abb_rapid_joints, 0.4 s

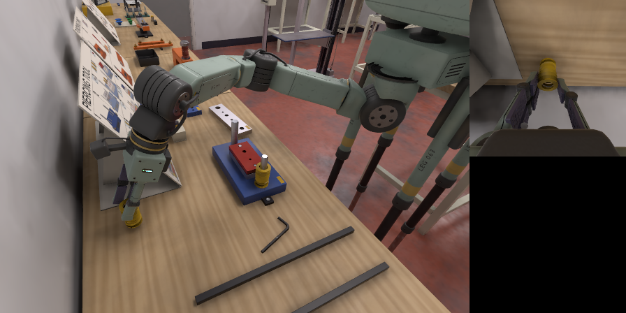R joints 37 102 -81 77 -97 81 40, 921 22 75, 44 0 -90, -1 100 0, 33. Torso joints 584. Base. Camera 870 406 477, -33 -69 -64, -91 41 3
MoveAbsJ [37.5,101.9,-81.3,77.0,-97.1,81.0,40.5], vmax, fine, tool0;
g_MoveTo 33.1;
Set_torso [583.6];
Set_base [0.0,0.0,0.0];

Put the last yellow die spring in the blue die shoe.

MoveAbsJ [43.0,104.6,-77.5,90.3,-95.3,86.1,51.5], vmax, fine, tool0;
g_MoveTo 21.9;
Set_torso [585.6];
Set_base [0.0,0.1,0.0];
